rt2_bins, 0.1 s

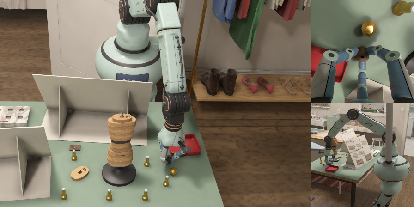R 551 99 29, 0 0 -100, -7 -100 0, 21, tips 0 -18 146, 16 9 146, -16 9 146. Base. Camera 1527 -155 991, -80 15 -58, 12 99 9

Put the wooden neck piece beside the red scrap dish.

0 128 128 126 128 128 128 244 128 127 129 130 129 129 127 129 129 128 128 128
